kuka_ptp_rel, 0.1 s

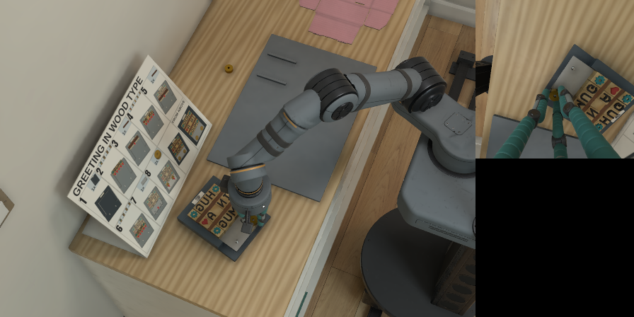R joints 23 -76 51 77 -16 61 64, 474 296 39, 0 0 -100, 47 88 0, 23. Torso joints 721. Base. Camera 142 884 1644, 24 -40 -88, -91 -41 -6

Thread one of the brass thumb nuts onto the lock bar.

PTP_REL {A1 0.34, A2 -0.34, A3 0.16, A4 -0.17, A5 0.07, A6 -0.05, A7 12.32}
GRIP(17.4)
